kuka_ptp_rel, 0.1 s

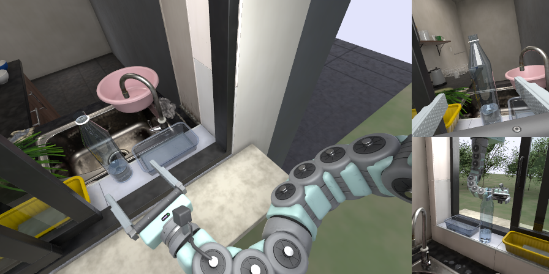R joints -113 -2 22 28 -47 -34 -99, 382 476 184, 91 41 0, 41 -91 1, 110. Torso joints 414. Base. Camera 101 373 602, 62 -18 -76, -36 -93 -7

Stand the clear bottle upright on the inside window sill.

PTP_REL {A1 0.14, A2 0.06, A3 -0.48, A4 0.12, A5 -1.01, A6 0.04, A7 -0.82}
